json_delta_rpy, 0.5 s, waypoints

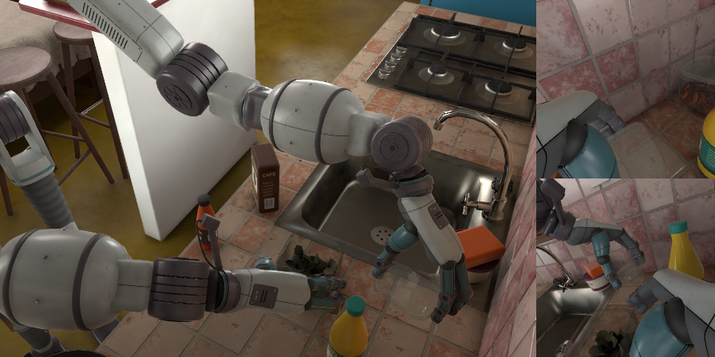R 713 306 864, -28 72 -64, 93 37 1, 119, tips 22 -14 152, 30 130 153, 6 130 154. L 869 413 878, 0 -29 -96, -100 -7 2, 96, tips 21 0 154, 30 -116 155, 6 -117 154. Camera 1048 -80 1559, -54 50 -67, 68 73 0

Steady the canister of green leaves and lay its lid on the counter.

{"right": {"position": {"x": -12.4, "y": -35.9, "z": 83.8}, "rotation": {"roll": 0.1, "pitch": 0.1, "yaw": 0.2}, "thumb": {"thumb_x": 0.1, "thumb_y": -0.1, "thumb_z": 0.1}, "index": {"index_x": -0.1, "index_y": -0.1, "index_z": 0.1}, "middle": {"middle_x": 0.1, "middle_y": 0.3, "middle_z": 0.0}}, "left": {"position": {"x": 11.4, "y": 5.4, "z": -68.9}, "rotation": {"roll": -2.1, "pitch": -1.4, "yaw": -1.9}, "grip": 0.68, "thumb": {"thumb_x": 1.0, "thumb_y": -14.0, "thumb_z": 1.0}, "index": {"index_x": -0.7, "index_y": 9.7, "index_z": 1.0}, "middle": {"middle_x": 0.1, "middle_y": 5.5, "middle_z": 0.0}}}
